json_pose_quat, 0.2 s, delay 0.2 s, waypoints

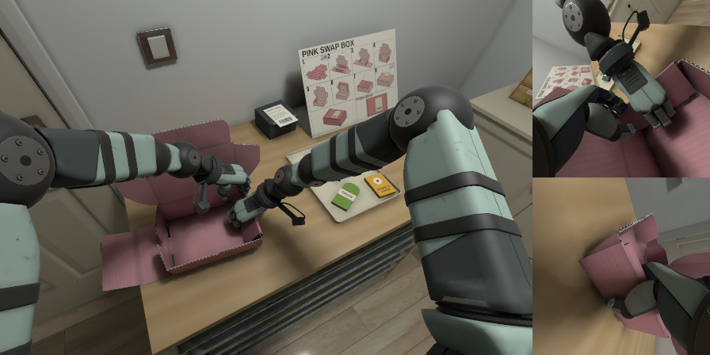R 513 -66 26, 34 1 -94, -13 99 -4, 28, tips 15 22 103, 17 63 105, 4 63 106, -10 66 102. L 539 -43 109, 11 4 -99, -24 97 1, 28, tips 12 -19 104, 17 -60 106, 4 -60 106, -10 -60 102. Base. Head -14 49. Camera 131 -20 635, 64 -16 -75, -25 -97 0
{"right": {"position": [0.513, -0.066, 0.026], "rotation": [0.170, -0.068, 0.983, -0.006], "gripper": 0.028, "thumb": [0.015, 0.022, 0.103], "index": [0.017, 0.063, 0.105], "middle": [0.004, 0.063, 0.106], "ring": [-0.010, 0.066, 0.102]}, "left": {"position": [0.539, -0.043, 0.109], "rotation": [0.059, -0.119, 0.991, 0.012], "gripper": 0.028, "thumb": [0.012, -0.019, 0.104], "index": [0.017, -0.060, 0.106], "middle": [0.004, -0.060, 0.106], "ring": [-0.010, -0.060, 0.102]}, "base": [0.000, 0.000, 0.000], "head": [-0.250, 0.850]}

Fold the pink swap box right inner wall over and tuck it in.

{"right": {"position": [0.512, -0.067, 0.023], "rotation": [0.175, -0.067, 0.982, -0.011], "gripper": 0.014, "thumb": [0.014, 0.041, 0.097], "index": [0.016, 0.045, 0.101], "middle": [0.004, 0.053, 0.102], "ring": [-0.010, 0.062, 0.101]}, "left": {"position": [0.538, -0.046, 0.107], "rotation": [0.059, -0.106, 0.993, 0.012], "index": [0.017, -0.060, 0.105], "middle": [0.004, -0.059, 0.106]}, "base": [0.000, 0.001, 0.000], "head": [-0.249, 0.850]}
